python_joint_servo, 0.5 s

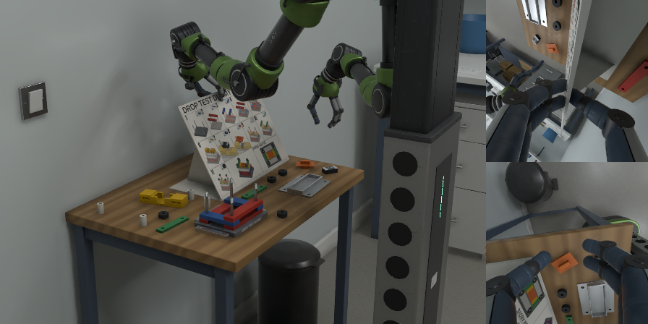R joints 43 -17 122 25 -74 141, 347 -406 137, 0 1 -100, -100 6 0, 38, tips 0 -28 145, 12 27 146, -12 27 146. L joints -23 34 73 16 -84 -136, 583 -129 253, -42 -53 -74, 87 0 -50, 0, tips 0 7 144, 12 -7 146, -12 -7 146. Torso joints 785. Base. Camera -677 1771 848, 49 -80 -34, -85 -52 0
right.servo_j([0.750, -0.300, 2.137, 0.442, -1.289, 2.452])
right.gripper.move(0.038)
right.move_thumb(0.000, -0.028, 0.145)
right.move_index(0.012, 0.027, 0.146)
right.move_middle(-0.012, 0.027, 0.146)
left.servo_j([-0.408, 0.600, 1.272, 0.282, -1.473, -2.378])
left.gripper.move(0.000)
left.move_thumb(0.000, 0.007, 0.144)
left.move_index(0.012, -0.007, 0.146)
left.move_middle(-0.012, -0.007, 0.146)
torso.move(0.785)
base.move(0.000, 0.000, 0.000)

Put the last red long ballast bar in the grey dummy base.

right.servo_j([0.751, -0.301, 2.137, 0.443, -1.289, 2.452])
right.gripper.move(0.037)
right.move_thumb(0.000, -0.027, 0.145)
right.move_index(0.012, 0.026, 0.146)
right.move_middle(-0.012, 0.026, 0.146)
left.servo_j([-0.474, 0.417, 1.651, 0.180, -1.499, -2.341])
left.move_thumb(0.000, -0.020, 0.126)
left.move_index(0.012, 0.015, 0.133)
left.move_middle(-0.012, 0.015, 0.133)
